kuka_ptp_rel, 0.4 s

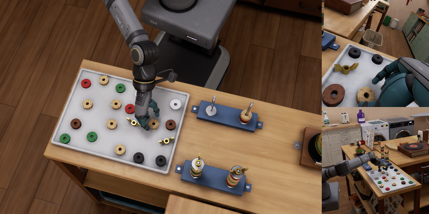R joints 47 66 87 104 -96 48 80, 563 157 36, 3 37 -93, 100 -8 0, 24, tips 13 14 104, 13 64 105, 5 37 62. Torso joints 473. Base. Camera 920 394 1107, -35 -20 -92, -45 89 -2

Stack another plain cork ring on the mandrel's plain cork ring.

PTP_REL {A1 -0.53, A2 0.76, A3 -2.35, A4 0.70, A5 -2.59, A6 -1.71, A7 2.01}
GRIP(20.1)
SET_thumb({thumb_x 0.1, thumb_y 2.1, thumb_z 0.0})
SET_index({index_x 0.0, index_y -2.3, index_z 0.0})
